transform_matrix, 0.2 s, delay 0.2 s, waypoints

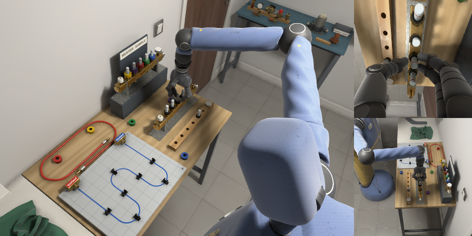R 766 -444 145, -1 0 -100, 97 26 -1, 19, tips 0 -22 176, 15 20 177, -15 20 178. Camera 85 301 1118, 45 -49 -75, -67 -74 9
matrix: -0.255 0.967 -0.009 0.766 0.967 0.255 -0.003 -0.444 -0.001 -0.009 -1.000 0.145; gripper: 0.019; thumb: 0.000 -0.022 0.176; index: 0.015 0.020 0.177; middle: -0.015 0.020 0.178

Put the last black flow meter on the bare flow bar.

matrix: -0.255 0.967 -0.010 0.767 0.967 0.255 -0.004 -0.443 -0.001 -0.011 -1.000 0.164; gripper: 0.032; thumb: 0.000 -0.027 0.176; index: 0.015 0.026 0.177; middle: -0.015 0.027 0.178
